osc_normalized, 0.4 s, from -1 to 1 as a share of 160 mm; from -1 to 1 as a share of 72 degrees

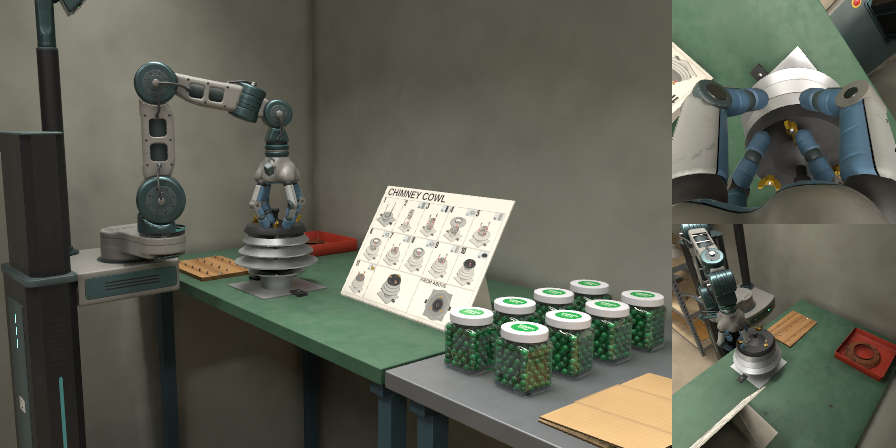R 335 -275 187, 0 0 -100, 0 100 0, 47, tips 0 -36 157, 35 0 158, 0 31 156, -36 0 157. Base. Camera -609 -1707 437, 61 78 -15, 79 -62 -1

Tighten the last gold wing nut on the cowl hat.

[0.045, 0.006, -0.002, 0.000, 0.000, 0.000, 0.33, 0.000, 0.000, 0.000, 0.000, 0.000, 0.000, 0.000, 0.015, 0.002, 0.000, 0.000, 0.000, 0.000, 0.000, 0.000]
